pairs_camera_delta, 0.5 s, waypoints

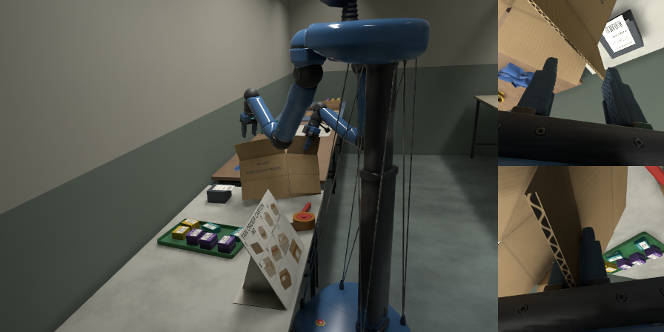R 304 -98 2032, -34 93 15, 40 29 -87, 7. L -1 -173 2015, -6 82 57, -87 24 -43, 50. Base. Camera 850, -7 -95 -30

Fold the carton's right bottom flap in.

R: position x=+0 y=+0 z=+0 rotation rx=+0.0 ry=+0.0 rz=+0.1 grip=-7 | L: position x=-32 y=+19 z=+8 rotation rx=-0.6 ry=-27.0 rz=-22.5 | base forward=+0 left=+0 turn_left=+0.0
